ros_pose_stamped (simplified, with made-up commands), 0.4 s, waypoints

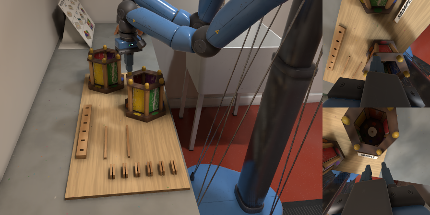R 499 -363 221, 10 -3 -99, 42 -91 7, 30. L 494 -144 193, 0 0 -100, -94 -35 0, 0. Base. Camera 521 883 726, -13 -81 -58, -99 13 4
right_pose: {position: {x: 0.4994, y: -0.3635, z: 0.2212}, orientation: {x: 0.975, y: 0.214, z: 0.045, w: 0.027}}
right_gripper: {position: 0.0296}
left_pose: {position: {x: 0.4937, y: -0.1436, z: 0.1927}, orientation: {x: 0.821, y: -0.572, z: 0.001, w: 0.001}}
left_gripper: {position: 0.0000}
base: {forward: 0.0000, left: 0.0000, turn_left: 0.000}

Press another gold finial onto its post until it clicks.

right_pose: {position: {x: 0.4989, y: -0.3635, z: 0.2211}, orientation: {x: 0.975, y: 0.214, z: 0.045, w: 0.027}}
left_pose: {position: {x: 0.4921, y: -0.1423, z: 0.1806}, orientation: {x: 0.821, y: -0.571, z: 0.000, w: 0.000}}
left_gripper: {position: 0.0001}
base: {forward: -0.0002, left: 0.0000, turn_left: 0.000}
